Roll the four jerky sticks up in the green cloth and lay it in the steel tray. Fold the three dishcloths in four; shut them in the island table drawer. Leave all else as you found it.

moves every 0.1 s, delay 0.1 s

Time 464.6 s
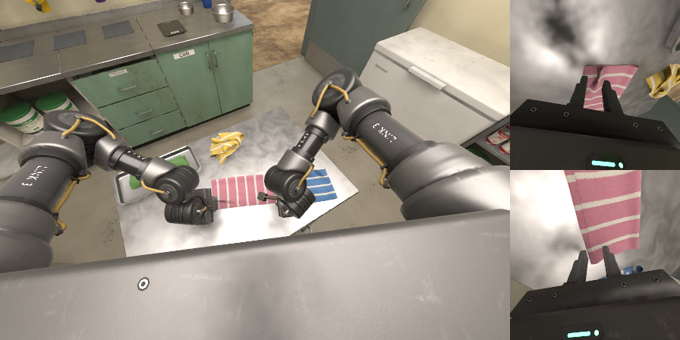C561 R522663309489593535489464592028e553566335 L462662304517591538489463592027e404573314 E493560

R502482500494500500500 L502483498494504502500
R503485503496500500504 L502488500496510505507
R506487508497500501500 L503491502498513506500
R508487511497499501500 L503492504498513506509
R512488514e524481502 L504492505498512505500
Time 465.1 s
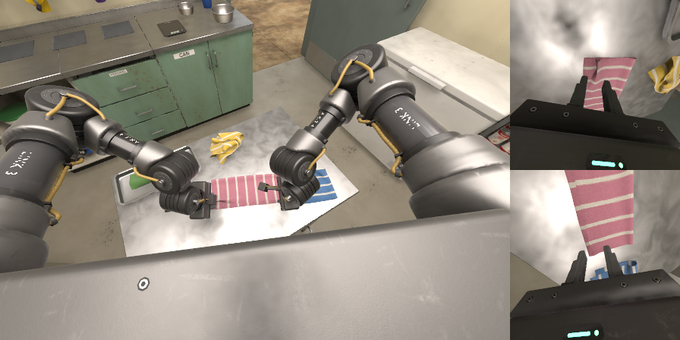C561 R524654311489595527489471595032e565556338 L463655304515594529504470595027e407564317 E493560

R513489516498500501500e526481501 L504493507498513505512
R514490517497500501500 L504494507498513506500
R513490518497500501503 L504495508498513506500
R514491519497500501500 L506495509499512506500
R514492519497500500504 L506497508499512506504
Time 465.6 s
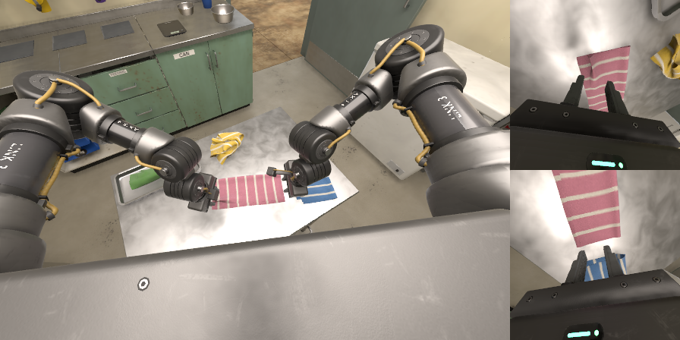C561 R529648319487597523489476596034e584549336 L464652308512597523528475593039e409558318 E493560

R513493518497500500500 L505498508498513506500
R512495516498500501500 L505499507498513505500
R510495515498501502500 L506500506498513504500
R509496514497503502500 L507501506498514503503
R509496513497504502500 L508501506498515503500
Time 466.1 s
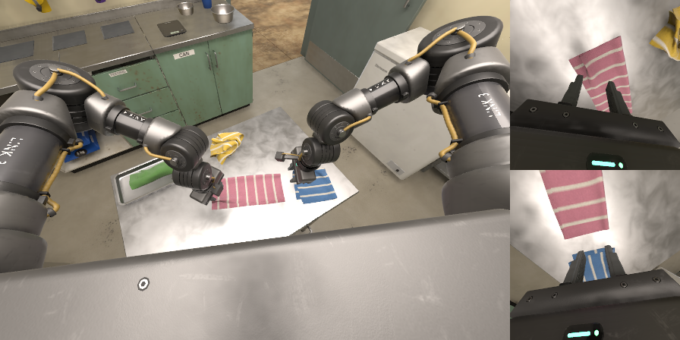C561 R535644327486597519490480597036e597545332 L466651311508598518550481584047e412555319 E493560

R509496513497504502500 L509501506498515503500e500497500
R509496513497504502500 L510501506498514503500e502496501
R510497513497504502500 L511502506498514503503e502496502
R509497513497504502500 L512502506498515502500
R508497513498504502500 L512502506498515502500
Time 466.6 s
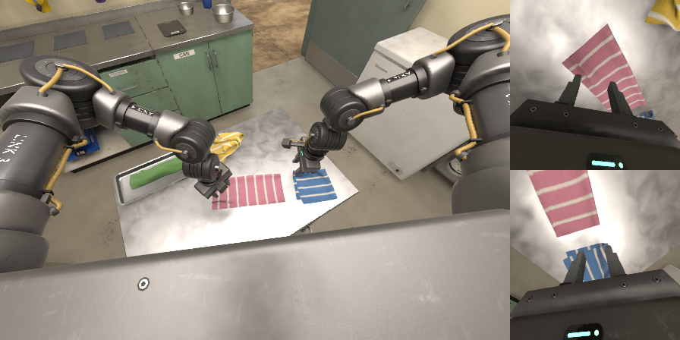C561 R539642333484598514498485599036e606543329 L471651314507599512571486569049e417554321 E493560

R508497512498504502500 L513503506498514503500
R508497512497504502500 L513504506498514503500
R508497512497504502500 L514504506498514503500
R508498512497504502500 L515504506498514502504
R508499512497504502500 L516505506498515502500
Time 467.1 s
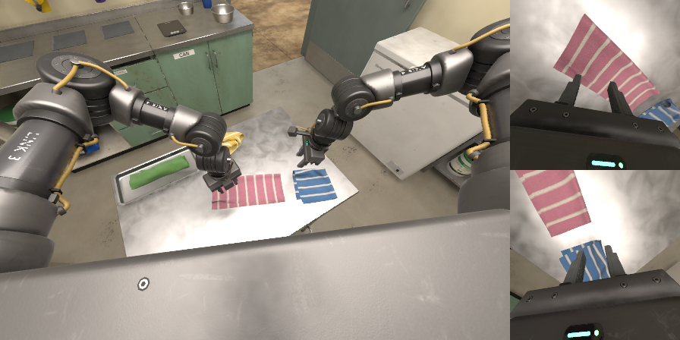C561 R542640339482598511505490599036e611542326 L477653317505600507587492549049e424554322 E493560

R507499512497504502500 L516506506498515503505
R507499512497504502500 L516507506498514503500
R507499512498504502503e500495500 L517507506498514503506
R507500512498504502500 L518508506498514503500
R506501510497504502500 L517508506498514502500
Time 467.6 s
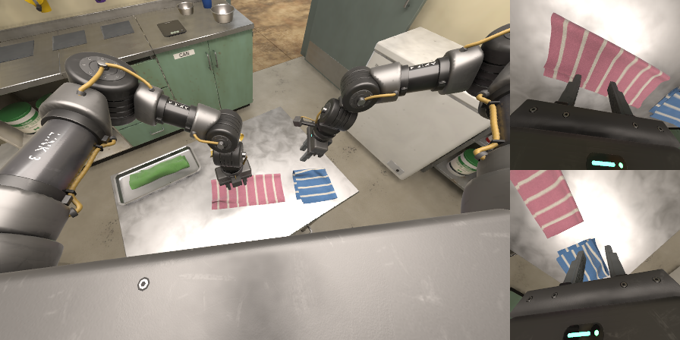C561 R546639345479597508512495599036e614541324 L485655320501600502597498526056e435555323 E493560

R504501506 L511505504498509501500
R502501503 L505502502
hold
hold
hold
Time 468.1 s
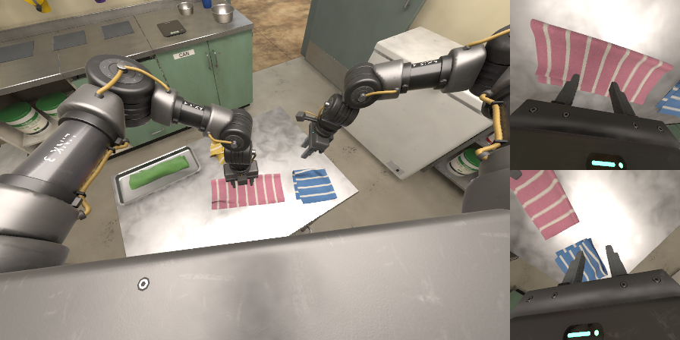C561 R547639347478597506515497599039e614542324 L488657321500600500599500515055e439555322 E493560

hold
hold
hold
hold
L501502501
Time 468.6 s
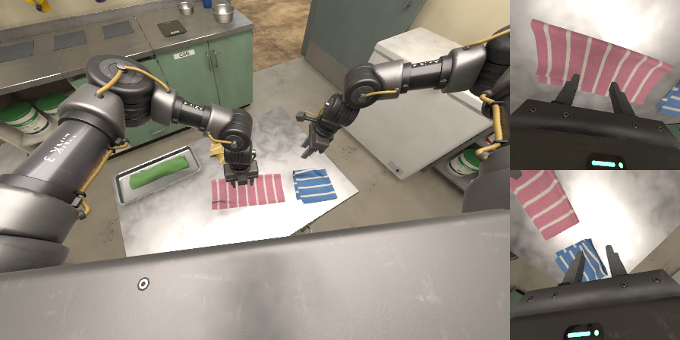C561 R547639347478597506515497599039e614542324 L488657321500600500599500516055e439555322 E493560

R501502499 L500503501
hold
hold
hold
L504511501500501501500
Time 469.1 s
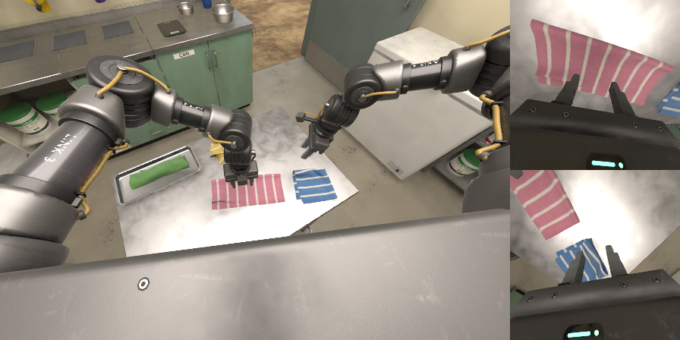C561 R547639347478597506515497599039e614542324 L488657321500600500599500516055e439556322 E493560

L508520501500502501500
L509524501500503500500
L507520502501503500500
L505517501e501508499
L503515501500501500500
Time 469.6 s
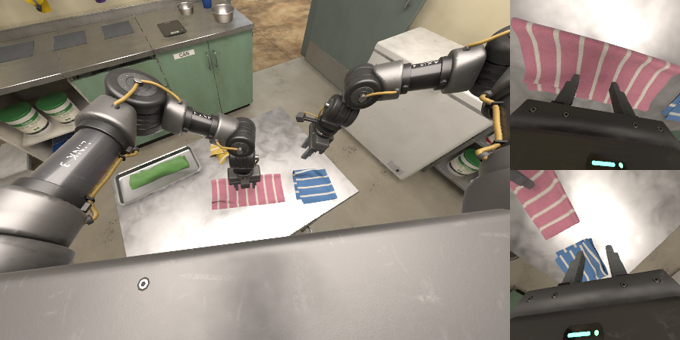C561 R547639347478597506515497599039e614542324 L491666322500600501599500512055e443563321 E493560

L502513501
L502511500
L501508500
L501506501
hold
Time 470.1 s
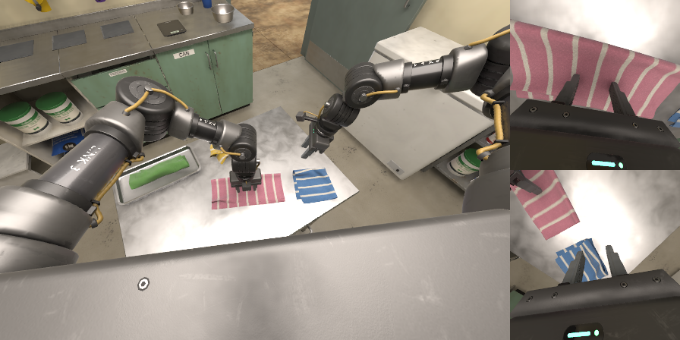C561 R547638347478597506515497599039e614541324 L491671322500600500599500511055e445565321 E493560

hold
L501501500
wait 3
L501503501
L501504501
L501505500
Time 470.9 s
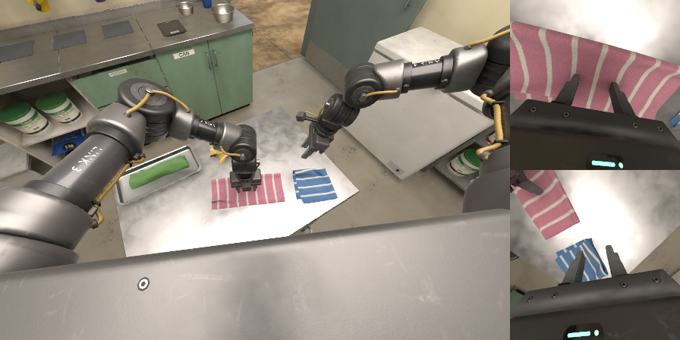C561 R547638347478597506515497599039e614541324 L492671322500600500599500511055e445566321 E493560

L501505500500500500492
hold
hold
L501504501
L500504501500500500492
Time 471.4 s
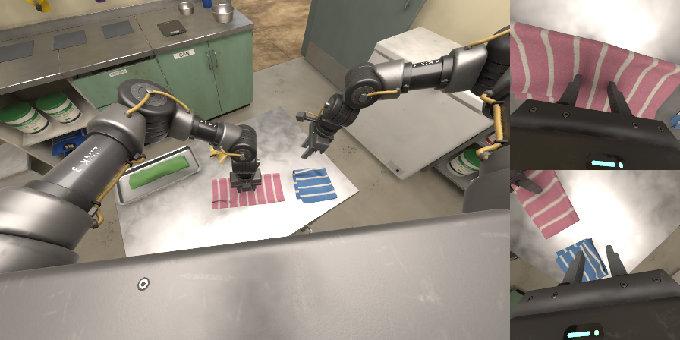C561 R547639347478597506515497599039e614542324 L492672322500600500599500511048e445566321 E493560

hold
hold
hold
L500504501500500501492
hold
hold
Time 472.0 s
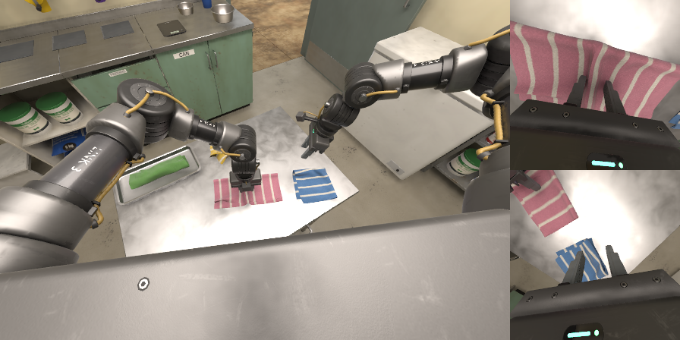C561 R547638347478597506515497599039e614541324 L492671322500600501599500511032e445566321 E493560

hold
L501504501500500500492
hold
hold
hold
L500504501500500500491
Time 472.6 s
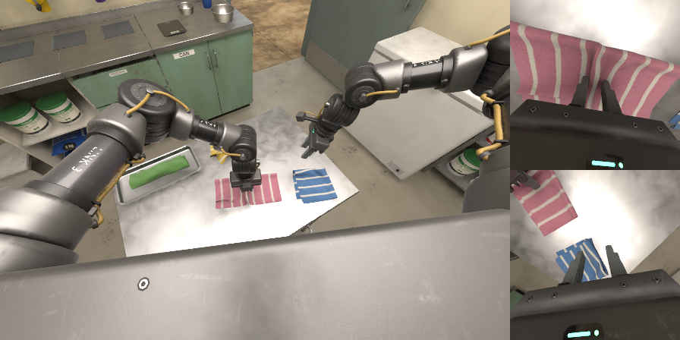C561 R547638347478597506515497599039e614541324 L492671322500600501599500511024e445566321 E493560

hold
hold
hold
L501504501500500501493
hold
hold
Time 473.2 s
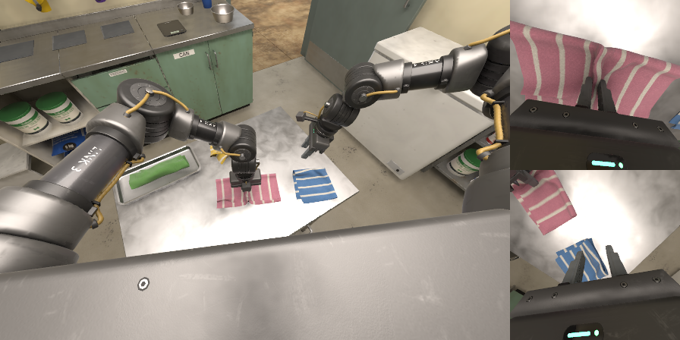C561 R547638347478597506515497599039e615541324 L492671322500600501599500511012e445566321 E493560

hold
L501505501500500500494
L501504501500500500494
L501504500500500500495
L501504501500500500495
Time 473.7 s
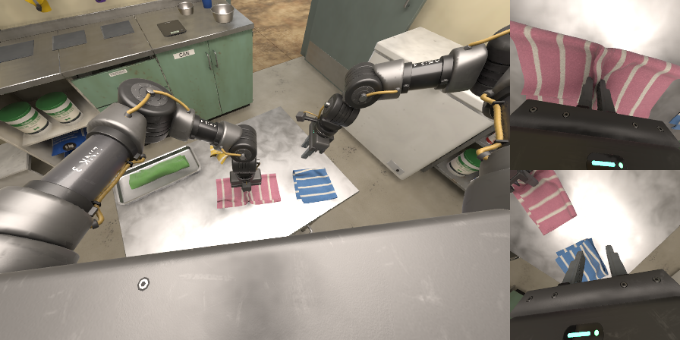C561 R547638347478597506515497599039e615541324 L491671322499600501599500511009e445566321 E493560

hold
hold
hold
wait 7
L502496500
L502486500499500500500
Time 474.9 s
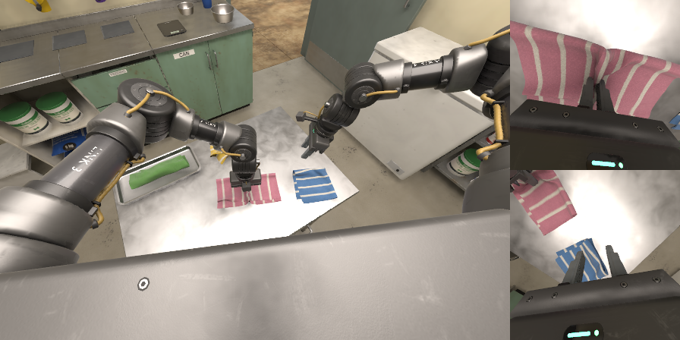C561 R547638347478597506515497599039e615541324 L491671322499600501599500511006e445565321 E493560

L502480501
L501477501
L501476500
L501476500499499500500
L502475499
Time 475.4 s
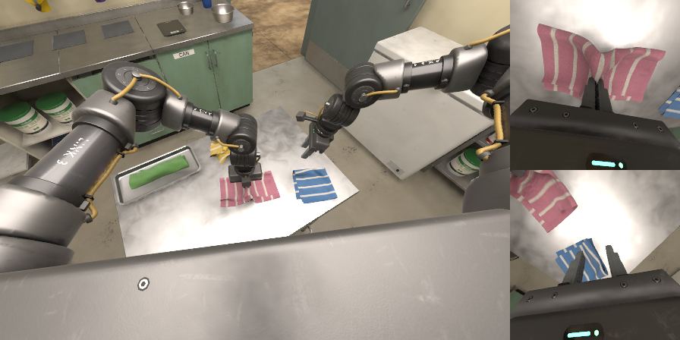C561 R547638347478597506515497599039e614541324 L492659322500600500599500512003e443557322 E493560

L501474500
L501472500
L501473499500500500500e491475502
L502475499
L502478499
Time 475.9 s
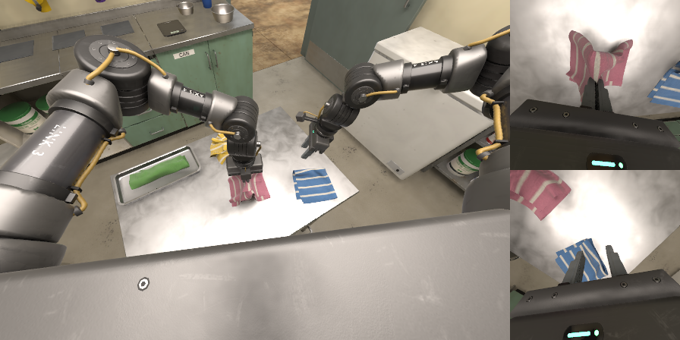C561 R547639347478597506515497599039e614542324 L492646321500600500599500512003e441546323 E493560

L502483497
L503486496
L505488492
L508489490
L510491487
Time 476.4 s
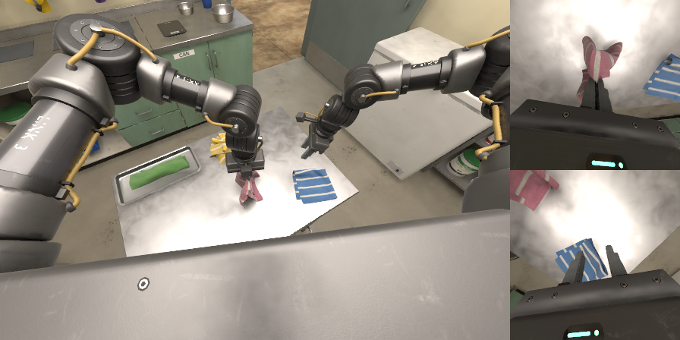C561 R547639347478597506515497599039e614542324 L493638318500600500599500512003e442541322 E493560

L511492485
L511495483
L512497483
L508499489
hold
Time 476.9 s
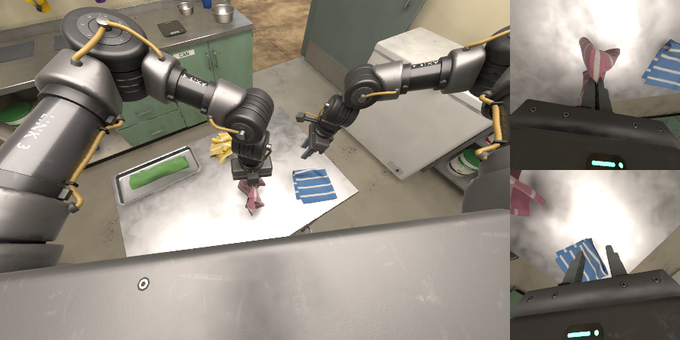C561 R547639347478597506515497599039e614542324 L498635310500600500599500512003e447539322 E493560

L501501500
hold
hold
hold
hold
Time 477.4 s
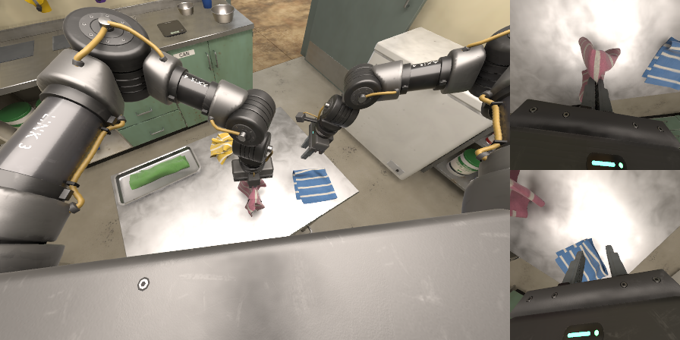C561 R547639347478597506515497599039e614542324 L498635310500600499599500512003e447539322 E493560

hold
hold
hold
hold
hold
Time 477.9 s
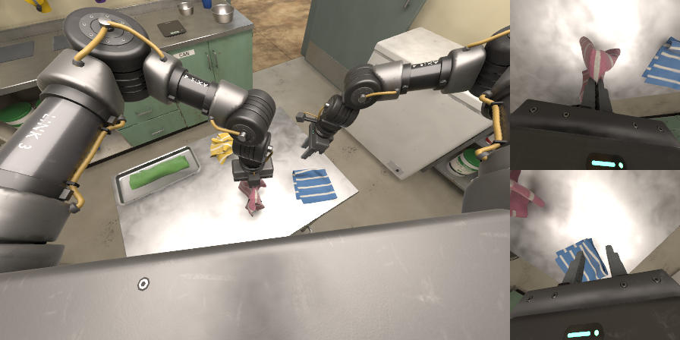C561 R547639347478597506515497599039e614542324 L498635310500600499599500512003e447539322 E493560

hold
L511501496500497500500
L519501492500494500500
L521502489500492500500
L517502489500492500500
L511503489501492500500
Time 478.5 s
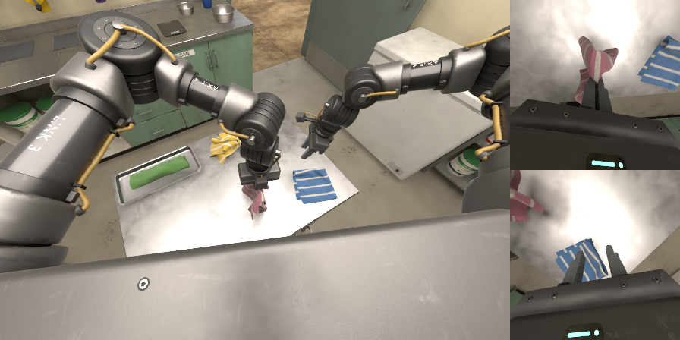C561 R547639347478597506515497599039e614542324 L504635307500600499598500520003e454541321 E493560

L506503489501492500500
L500505490500492499500
L494507490500493498500
L487510491501494497500
L481512491501494497500
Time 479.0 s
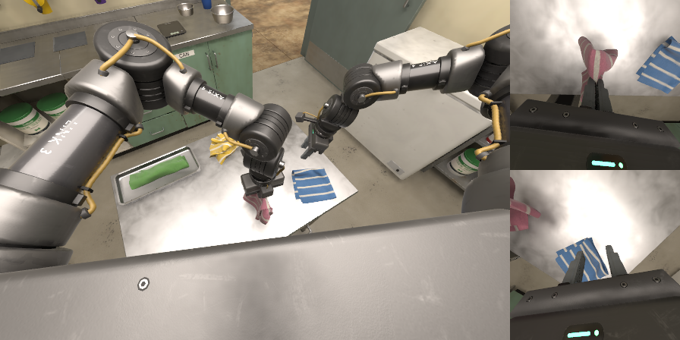C561 R546639347478597506515497599039e612542325 L503637301502600501594498533003e450544322 E493560

L477514490501493497500
L477514490501494496500
L477515490502496495500e478513502
L477515490503497494500e478513501
L478515488503498493500
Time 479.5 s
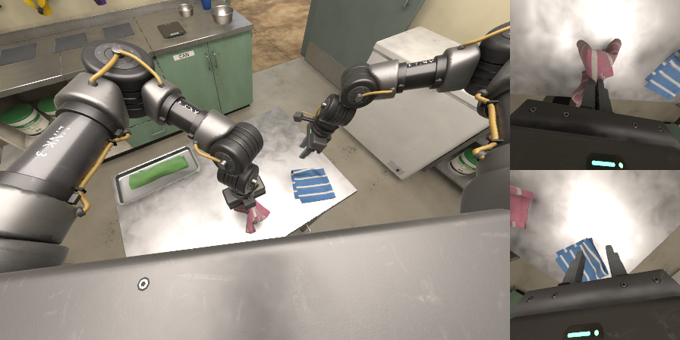C561 R544639348478597506515497599039e610542326 L491643296509599505590490542003e437551324 E493560

L479514487503498493500
L479515487503498493500
L480516487503499493500
L481517487504499493500
L481517487505500492500
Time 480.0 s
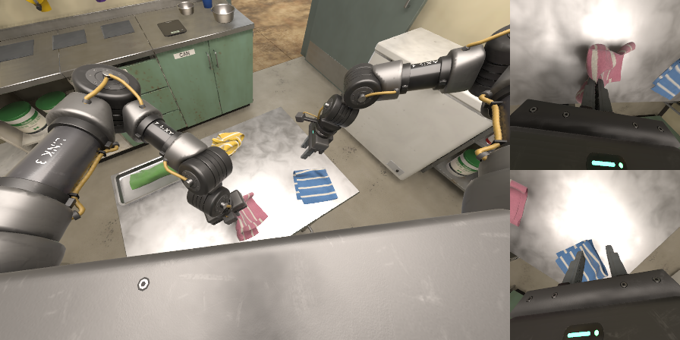C561 R547639347478597506515497599039e615542324 L482651288522597510587476543003e425564321 E493560

L481518488504500491500
L479519488504500491500
L478518488504500491500
L479517488505500491500
R499500500 L482515490505500492500
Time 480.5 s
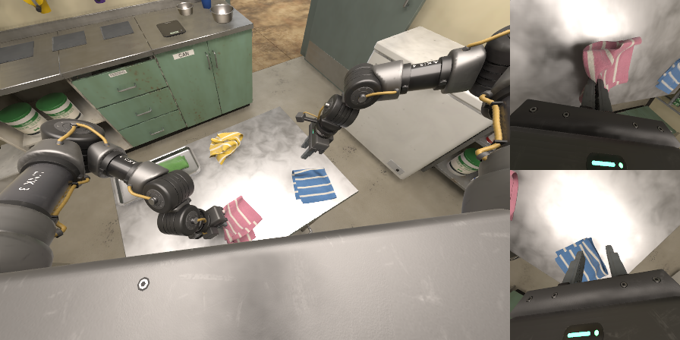C561 R547639347478597506515497599039e614542324 L471660282536592517582460541003e387588298 E493560

L484513491504500492500
R504502500 L487511493504500492500
L488511494505500492500
L489510496505500493500
L489509496504500493500
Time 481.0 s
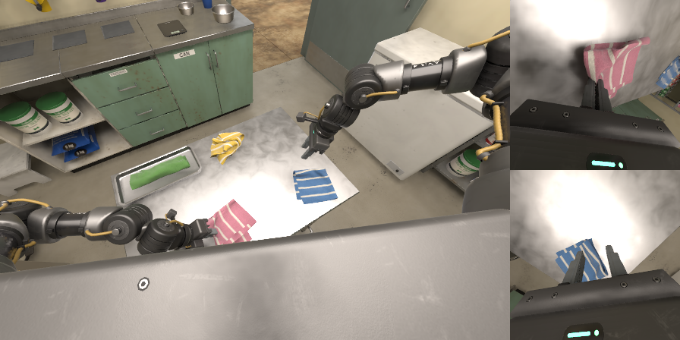C561 R547639347478597506515497599039e615542324 L463667277547585523576447538003e364599260 E493560

L493506499503499494500
R499501501 L497503500
hold
hold
hold
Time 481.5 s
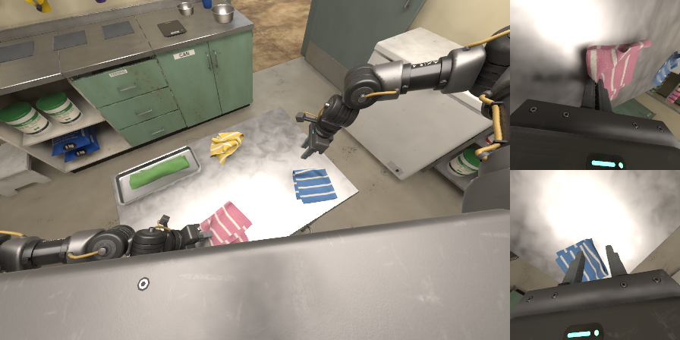C561 R547639347478597506515497599039e615542324 L460669277552581526572441537003e360599252 E493560

hold
R502501500
L502500500
hold
hold
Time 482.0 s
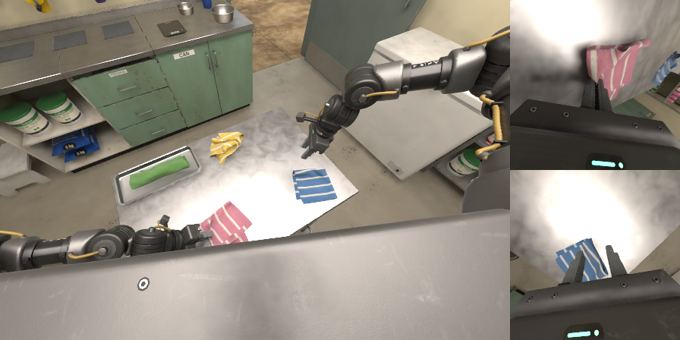C561 R547639347478597506515497599039e615542324 L460668276552581526572441537003e360599252 E493560

hold
L501500501500500500505
hold
L501499500500500500507
L500499499
L499498499500500500507
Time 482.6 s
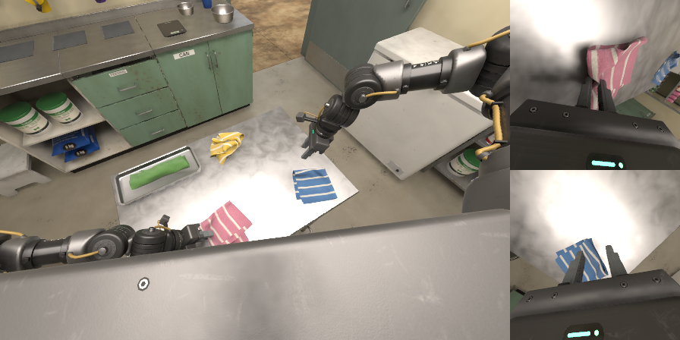C561 R547639347478597506515497599039e615542324 L460668276553581526572441537013e360599252 E493560

L499498499
L499497499
L497496498
L496494498500500500504
L495492497
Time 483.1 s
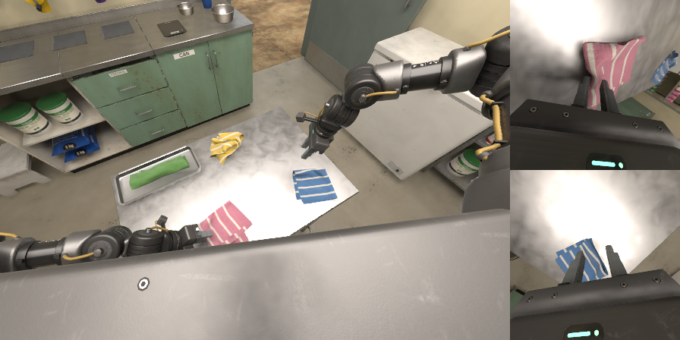C561 R547639347478597506515497599039e615542324 L458666275553581526572441537024e358597250 E493560

L494491496
L493491497
L492490502499498502503
L490490509497493505500
L488491518495490508500
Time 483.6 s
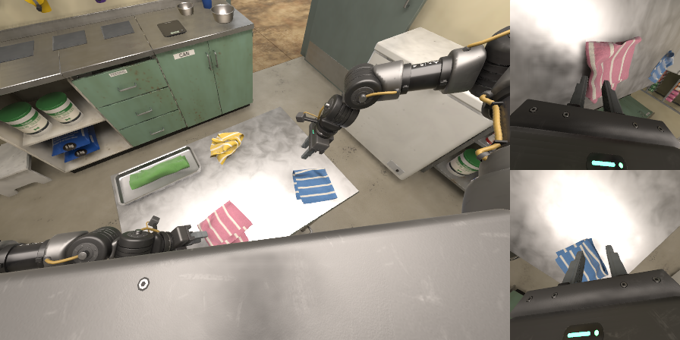C561 R547639347478597506515497599039e615542324 L454661275551582527572443539027e355592251 E493560

L487491528494488508500
L487491535494488509503e510472558
L489492536494488509500e516468563
L491493534493488508500
L495494529492487505500
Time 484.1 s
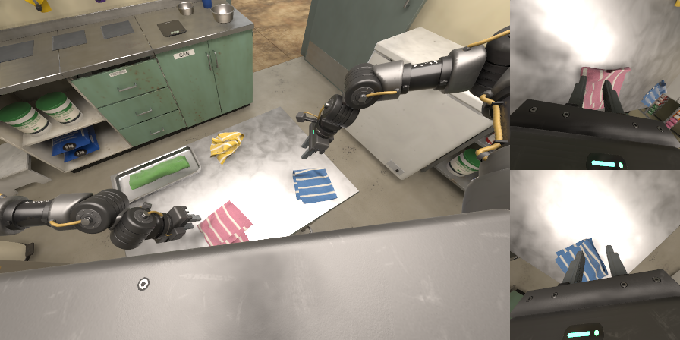C561 R547639347478597506515497599039e615542324 L447657289534590528569457558030e363579279 E493560

L497495526492486502500
L499495524492486501500
L500496522492487501500
L502496522492487501500
L504496522492487501503
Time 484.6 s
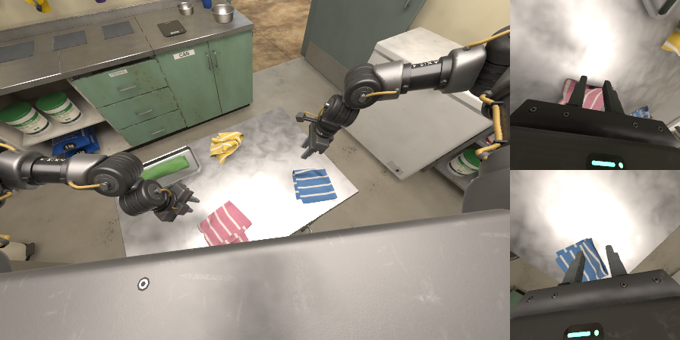C561 R547639347478597506515497599039e615542324 L446654302525594522554468578030e371569294 E493560

L506496522492487501500
L506496522492487500500
L506497521493487500500
L506498520493487501500e509490510
L506498520492487501500
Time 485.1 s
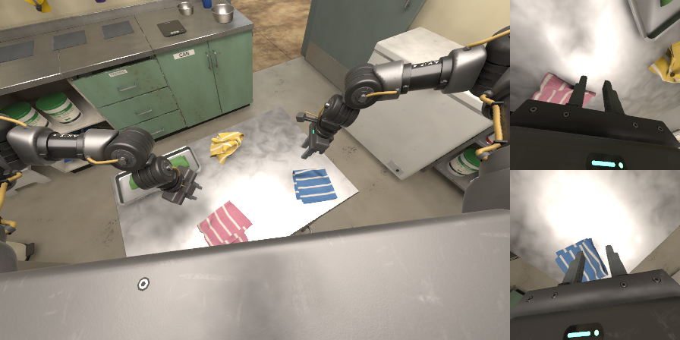C561 R547639347478597506515497599039e614542324 L448652313520597514535480591033e379564302 E493560

L506498521492487500500
L506498520493487500500
L506499519493487500500
L507500519492487501500
L507501520494487501500
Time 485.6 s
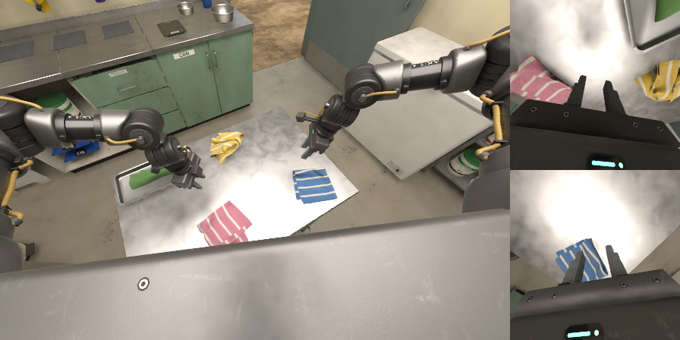C561 R547639347478597506515497599039e615542324 L450651323518598505512493599033e386561307 E493560

L507501521496486502500
L507502521498486503500
L507502521499485503500
L508503521499485503500
L508504520498485504500
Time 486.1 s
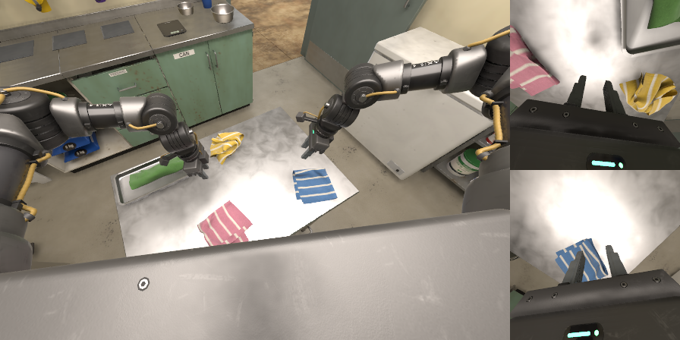C561 R547639347478597506515497599039e615542324 L453652333513599503487499599033e394561312 E493560

L508505520498485504500
L510506520499485503500
L510507520499485503500e518501507
L510507519499485503500
L510507519499485504500
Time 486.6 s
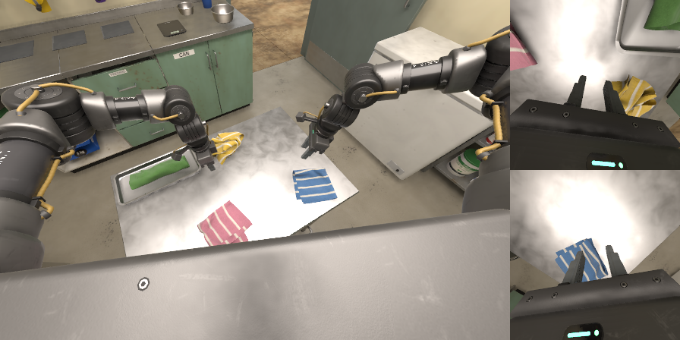C561 R547639347478597506515497599039e615542324 L458654343507600502462500592033e407563317 E493560

L510508518498485504500
L511509519498485503500
L512509519499485503500
L510507514499489503500
L506504508500494502500
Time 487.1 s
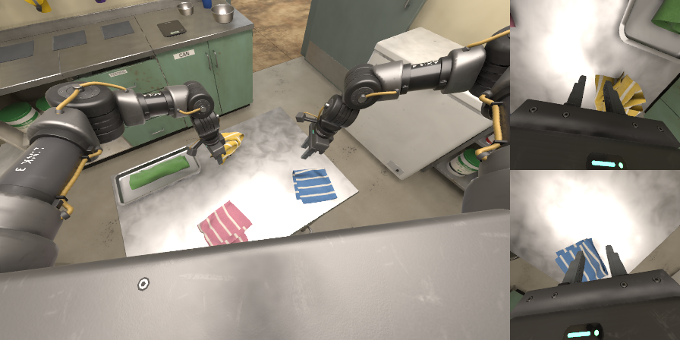C561 R547639347478597506515497599039e614542324 L463658352501600500439500579033e421566320 E493560

hold
hold
hold
hold
hold
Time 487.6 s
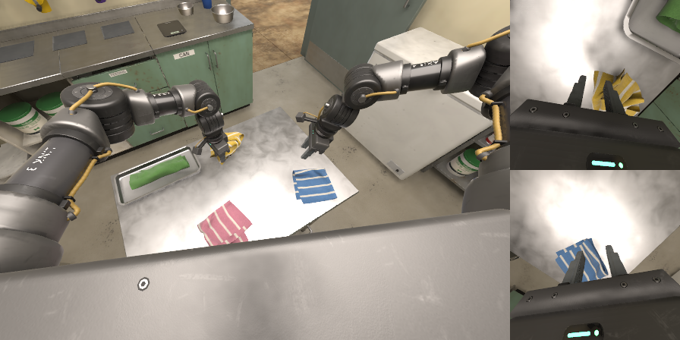C561 R547639347478597506515497599039e615542324 L463659354500600500437499577033e422566320 E493560

L500501502
hold
hold
hold
hold
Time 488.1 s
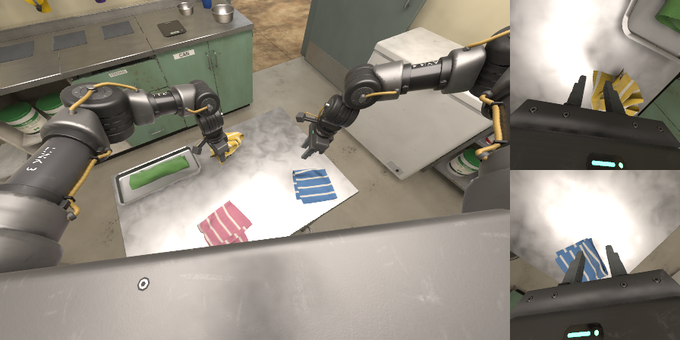C561 R547639347478597506515497599039e614542324 L463659354500600500437499577033e422566320 E493560

L502510504500502500500
L503518507499503500500
L503521508499504500500
L503517507500504500500
L502515504
